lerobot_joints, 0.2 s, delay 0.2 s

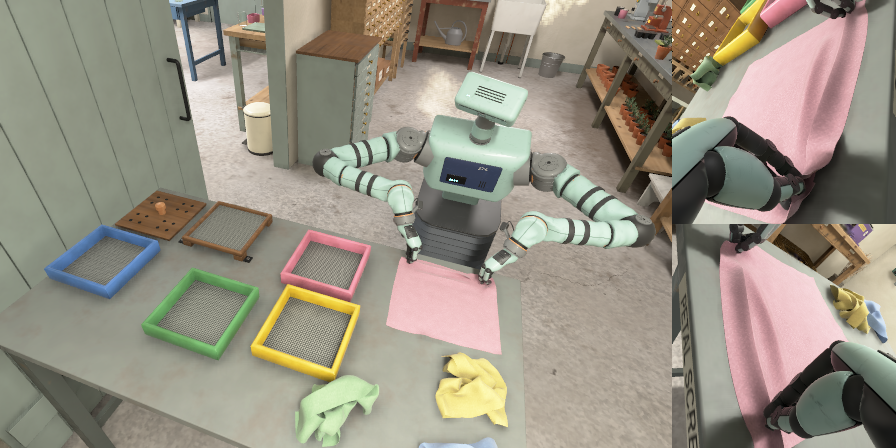R joints 77 72 -56 131 83 -73 62, 489 -122 19, 0 0 -100, 77 64 0, 0, tips 9 35 105, 15 38 104, 4 44 106. L joints 82 69 -61 128 82 -72 64, 501 107 18, 0 0 -100, -77 64 0, 0, tips 16 -40 103, 17 -48 106, 4 -33 101. Torso joints 110. Base. Camera 1404 -91 858, -74 -22 -63, -32 94 4
{"right_j1.pos": 77.2, "right_j2.pos": 71.7, "right_j3.pos": -55.9, "right_j4.pos": 131.0, "right_j5.pos": 83.0, "right_j6.pos": -73.4, "right_j7.pos": 62.5, "right_grip.pos": 0, "right_thumb_x.pos": 9.1, "right_thumb_y.pos": 35.2, "right_thumb_z.pos": 104.7, "right_index_x.pos": 15.3, "right_index_y.pos": 37.6, "right_index_z.pos": 103.8, "right_middle_x.pos": 4.5, "right_middle_y.pos": 44.4, "right_middle_z.pos": 106.5, "left_j1.pos": 81.8, "left_j2.pos": 69.1, "left_j3.pos": -60.5, "left_j4.pos": 128.0, "left_j5.pos": 82.1, "left_j6.pos": -72.3, "left_j7.pos": 63.6, "left_grip.pos": 0, "left_thumb_x.pos": 15.8, "left_thumb_y.pos": -39.8, "left_thumb_z.pos": 103.4, "left_index_x.pos": 17.3, "left_index_y.pos": -48.1, "left_index_z.pos": 105.5, "left_middle_x.pos": 4.2, "left_middle_y.pos": -32.8, "left_middle_z.pos": 101.2, "t1.pos": 110.1, "forward.pos": 0.0, "left.pos": 0.0, "turn_left.pos": 0.0}

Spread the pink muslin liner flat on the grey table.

{"right_j1.pos": 77.4, "right_j2.pos": 71.9, "right_j3.pos": -55.9, "right_j4.pos": 131.3, "right_j5.pos": 83.2, "right_j6.pos": -73.5, "right_j7.pos": 62.7, "right_grip.pos": 0, "right_thumb_x.pos": 14.4, "right_thumb_y.pos": 54.4, "right_thumb_z.pos": 96.8, "right_index_x.pos": 16.6, "right_index_y.pos": 28.6, "right_index_z.pos": 99.7, "right_middle_x.pos": 3.9, "right_middle_y.pos": 36.7, "right_middle_z.pos": 102.7, "left_j1.pos": 82.1, "left_j2.pos": 69.5, "left_j3.pos": -60.3, "left_j4.pos": 128.2, "left_j5.pos": 82.7, "left_j6.pos": -72.4, "left_j7.pos": 63.5, "left_grip.pos": 0, "left_thumb_x.pos": 17.2, "left_thumb_y.pos": -66.5, "left_thumb_z.pos": 87.4, "left_index_x.pos": 16.1, "left_index_y.pos": -27.3, "left_index_z.pos": 95.4, "left_middle_x.pos": 4.1, "left_middle_y.pos": -29.9, "left_middle_z.pos": 99.0, "t1.pos": 110.0, "forward.pos": 0.0, "left.pos": 0.1, "turn_left.pos": 0.0}
